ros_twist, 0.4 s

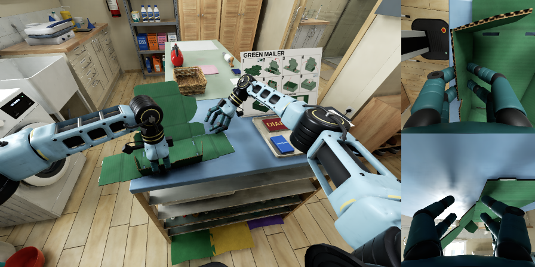R 613 -202 911, -3 64 -77, -100 -4 0, 46, tips 19 -31 131, 19 31 131, -19 31 131, -19 -31 131. L 444 28 915, -7 -1 -100, 100 3 -7, 0, tips 18 4 129, 19 -8 131, -19 -8 131, -19 4 129. Base. Camera 131 -23 1354, 70 -18 -69, -25 -97 0

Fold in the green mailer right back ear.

right_twist: {linear: {x: 0.001, y: 0.005, z: 0.000}, angular: {x: 0.00, y: 0.00, z: 0.00}}
right_gripper: {position: 0.046}
right_thumb: {thumb_x: 0.000, thumb_y: 0.000, thumb_z: 0.000}
right_index: {index_x: 0.000, index_y: 0.000, index_z: 0.000}
right_middle: {middle_x: 0.000, middle_y: 0.000, middle_z: 0.000}
right_ring: {ring_x: 0.000, ring_y: 0.000, ring_z: 0.000}
left_twist: {linear: {x: 0.000, y: 0.000, z: 0.000}, angular: {x: 0.00, y: 0.00, z: 0.00}}
left_gripper: {position: 0.000}
left_thumb: {thumb_x: 0.000, thumb_y: 0.000, thumb_z: 0.000}
left_index: {index_x: 0.000, index_y: 0.000, index_z: 0.000}
left_middle: {middle_x: 0.000, middle_y: 0.000, middle_z: 0.000}
left_ring: {ring_x: 0.000, ring_y: 0.000, ring_z: 0.000}
cmd_vel: {linear: {x: 0.000, y: 0.000}, angular: {z: 0.000}}
